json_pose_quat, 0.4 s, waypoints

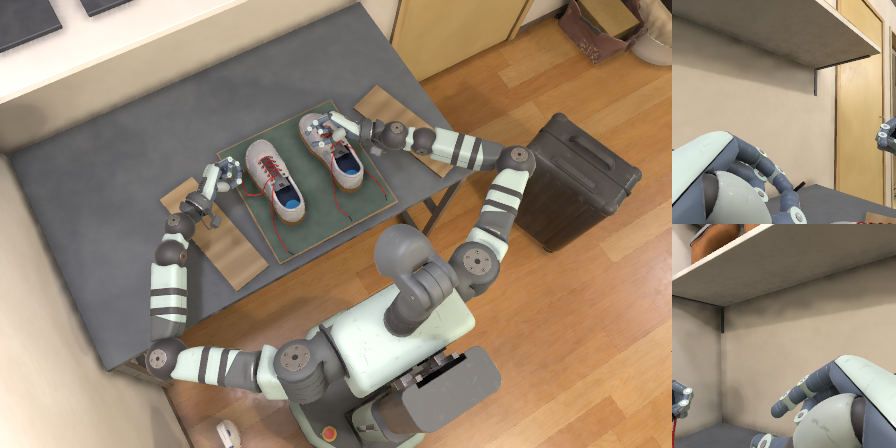R 546 -87 1016, 10 92 -37, 87 10 49, 9, tips 12 24 105, 13 55 105, 6 37 62, -8 33 55. L 562 101 987, -6 -91 -40, -84 26 -47, 0, tips 15 -36 91, 15 -46 92, 5 -38 53, -8 -36 47. Base. Camera -30 280 2260, 27 -23 -94, -51 -86 6
{"right": {"position": [0.546, -0.087, 1.016], "rotation": [0.246, -0.440, -0.701, -0.505], "gripper": 0.009, "thumb": [0.012, 0.024, 0.105], "index": [0.013, 0.055, 0.105], "middle": [0.006, 0.037, 0.062], "ring": [-0.008, 0.033, 0.055]}, "left": {"position": [0.562, 0.101, 0.987], "rotation": [0.283, 0.390, -0.741, 0.466], "gripper": 0.000, "thumb": [0.015, -0.036, 0.091], "index": [0.015, -0.046, 0.092], "middle": [0.005, -0.038, 0.053], "ring": [-0.008, -0.036, 0.047]}, "base": [0.000, 0.000, 0.000]}

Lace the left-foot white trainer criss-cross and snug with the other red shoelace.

{"right": {"position": [0.544, -0.076, 1.032], "rotation": [0.286, -0.483, -0.618, -0.550], "thumb": [0.013, 0.023, 0.104], "index": [0.012, 0.055, 0.106], "middle": [0.005, 0.037, 0.062], "ring": [-0.008, 0.034, 0.055]}, "left": {"position": [0.568, 0.076, 1.024], "rotation": [0.315, 0.478, -0.629, 0.526], "thumb": [0.016, -0.045, 0.086], "index": [0.017, -0.039, 0.088]}}
